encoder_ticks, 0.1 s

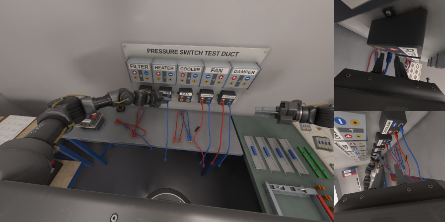R joints 75 80 -87 97 -25 38 139, 534 -405 1116, 42 80 -43, -1 -47 -88, 28. L joints 67 32 -85 84 -20 -5 142, 680 59 1008, 50 -71 -50, -1 -58 82, 28. Torso joints 839. Base. Head 6 49. Camera 129 7 1532, 66 7 -75, 10 -100 0
2899,2963,1059,3153,1759,2482,3634,28,2814,2407,1075,3006,1820,1991,3664,28,839,0,0,2048,2113,2602

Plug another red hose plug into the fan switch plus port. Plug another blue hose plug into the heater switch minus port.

2916,2963,1063,3167,1733,2471,3606,28,2812,2454,1082,3080,1816,1965,3665,28,839,0,0,2048,2112,2602
